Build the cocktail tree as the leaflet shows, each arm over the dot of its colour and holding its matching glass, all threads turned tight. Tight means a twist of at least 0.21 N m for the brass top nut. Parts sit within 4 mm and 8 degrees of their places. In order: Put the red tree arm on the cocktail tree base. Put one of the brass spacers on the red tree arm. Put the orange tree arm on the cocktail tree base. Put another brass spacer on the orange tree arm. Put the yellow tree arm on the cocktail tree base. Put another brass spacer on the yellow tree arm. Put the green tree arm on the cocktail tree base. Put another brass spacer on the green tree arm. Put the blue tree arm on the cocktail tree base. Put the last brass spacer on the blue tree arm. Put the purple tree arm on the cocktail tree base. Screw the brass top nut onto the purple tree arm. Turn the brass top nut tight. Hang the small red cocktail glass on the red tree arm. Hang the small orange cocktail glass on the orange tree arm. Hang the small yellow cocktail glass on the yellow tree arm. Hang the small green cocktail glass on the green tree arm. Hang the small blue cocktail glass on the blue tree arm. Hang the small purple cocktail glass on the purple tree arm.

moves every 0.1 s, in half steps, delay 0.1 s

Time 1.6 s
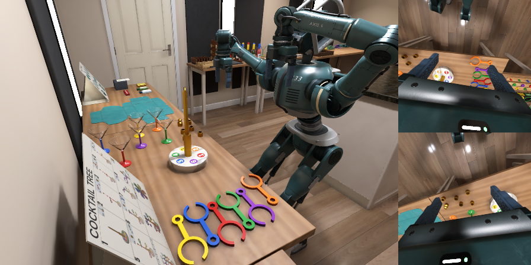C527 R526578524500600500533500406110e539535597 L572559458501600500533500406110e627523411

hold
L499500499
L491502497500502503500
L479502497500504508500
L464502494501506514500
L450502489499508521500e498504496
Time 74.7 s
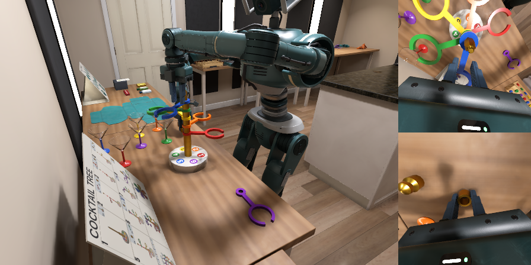C527 R474639524499600500566501425027e481551590 L479571444501600500584500446028e537520398

R502396472e494460500 L551518454500478500500
R502386463499500501500 L570542448500470500500
R498384458500500500500 L579562442500466500500
R497384453 L577570441500464500500
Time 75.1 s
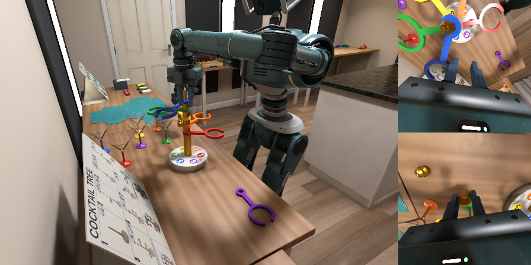C527 R474618519498600499566501425027e480543591 L489574435500600500591500460028e547522388

R494388448 L574578441500464500500
R491390442501500499500 L573582439500464500500e580532452
R491396434 L570584439500464500500
R489400427e475448427 L569584441500464500500
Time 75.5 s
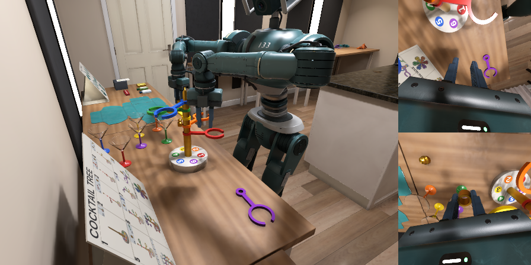C527 R473594508499600500567501425027e475535583 L505590423500600501599500485028e564529376

R489410418 L569586441499466499500
R488414410500502500500 L567586442499466499500
R489422403 L566588444500466500500
R492428400 L566590444500466500500
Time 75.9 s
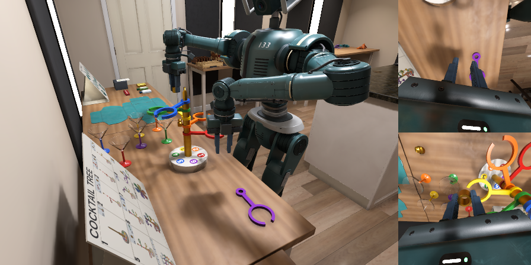C527 R470574491499600500566501425027e470524565 L520608410500600500599500511028e581538370

R499436398 L565590445500466500500
R508444398 L559584448500468500500
R525462397499500499500e518470399 L548568460499476499500e541512500
R540476401 L534548472499484499500e524504501
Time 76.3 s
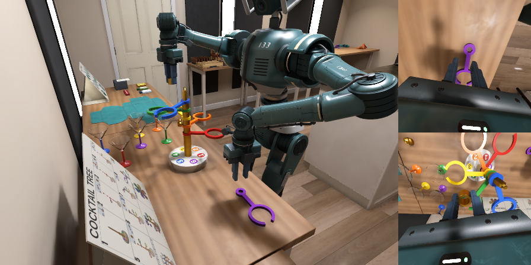C527 R470561472499600500566501425027e471517542 L532625400500600501595500533028e596544368

R542490419 L516524485499492501500
R535496442500500500500
R519500471
R505500491
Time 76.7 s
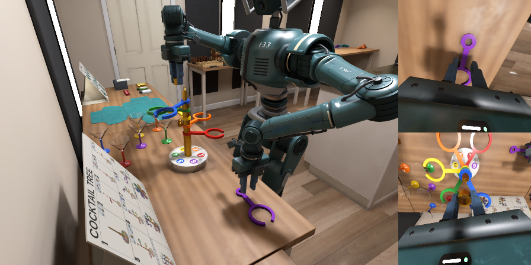C527 R477556453500600500566501425027e475513525 L538633395500600500590500543028e600545369

hold
hold
R516500518 L500518500
R528502532501500501500 L501534501
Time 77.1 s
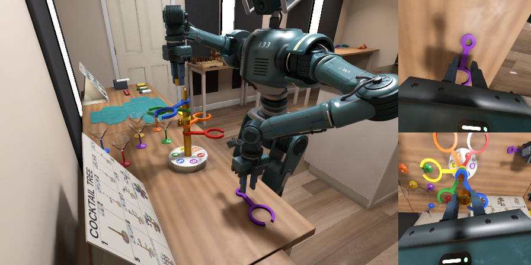C527 R479556451500600500566500425027e476513524 L538633395500600500591500542028e600545369

R524510527 L503542503
R512520514 L500540503
R504528504 L500534500
R501528501 L500524500500500500472
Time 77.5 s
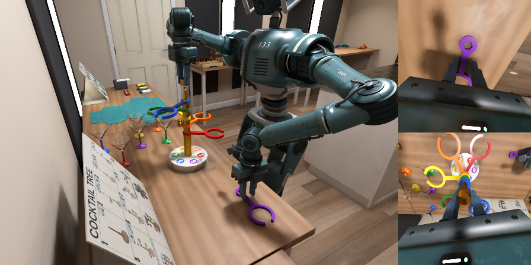C527 R483559456499600501566501425027e474514528 L538641396500600500591500542028e597548369

R500528500 L500514500
R500530500
R500536500
R500540500
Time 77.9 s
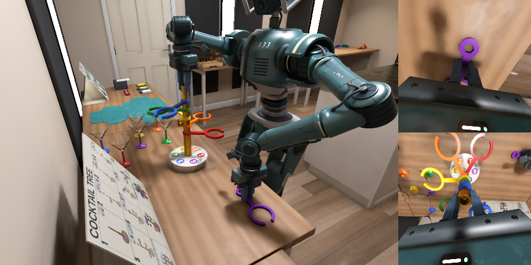C527 R483565456499600501566501425027e473517528 L538644396500600500591500542013e595549369

R500536500
R500526500
R500514500
hold
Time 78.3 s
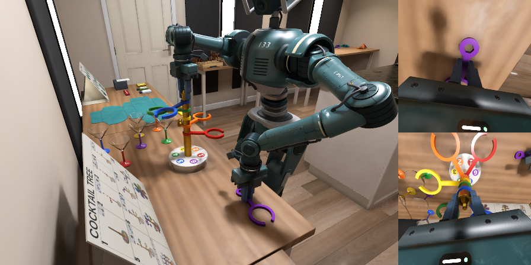C527 R483572456499600501566501425027e472521529 L538644396500600500591500542013e595549369

hold
R500500500501500501515
hold
hold
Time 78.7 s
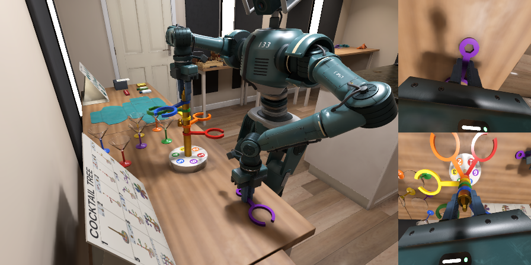C527 R483573456499600501566501425028e472521528 L538644396500600500591500542013e595549369

hold
R497498497 L500496500
R484486488 L499476501
R468472478 L495452506
